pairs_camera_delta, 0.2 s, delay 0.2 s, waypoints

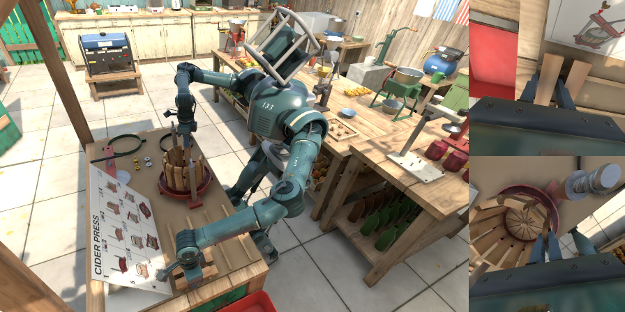R -211 -56 1084, -7 76 65, 8 -64 76, 9. L -138 400 787, -5 77 63, -42 -59 69, 35. Base. Camera 846, 5 -77 -64

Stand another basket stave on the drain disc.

R: position x=-1 y=+0 z=+0 rotation rx=-0.4 ry=+0.0 rz=-0.8 grip=-9 | L: position x=+0 y=+0 z=+0 grip=-15 | base forward=+0 left=+0 turn_left=+0.0
